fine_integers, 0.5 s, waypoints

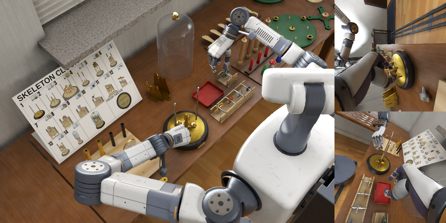R 510 -325 205, -17 5 -98, 25 97 0, 18, tips 15 24 124, 15 70 125, 7 43 74, -10 40 66, -21 39 59. L 455 -26 91, 55 -39 -74, 56 83 -2, 11, tips 15 -29 124, 16 -64 125, 7 -45 63, -10 -42 56, -22 -42 51. Base. Camera -84 528 1322, 43 -40 -81, -70 -71 -2
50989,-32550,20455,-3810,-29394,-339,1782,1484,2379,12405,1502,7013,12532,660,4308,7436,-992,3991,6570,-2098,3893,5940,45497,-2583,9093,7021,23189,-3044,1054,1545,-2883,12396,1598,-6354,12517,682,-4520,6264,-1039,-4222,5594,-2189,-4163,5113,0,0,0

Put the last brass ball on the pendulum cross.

50980,-32525,20471,-3814,-29396,-356,1803,1501,2422,12408,1494,6904,12530,654,4316,7402,-995,3997,6587,-2066,3895,5940,46562,-7790,7677,7706,23063,-3337,0,1600,-3704,12167,1705,-5485,12272,684,-4522,6256,-1014,-4212,5599,-2126,-4090,5132,0,0,0
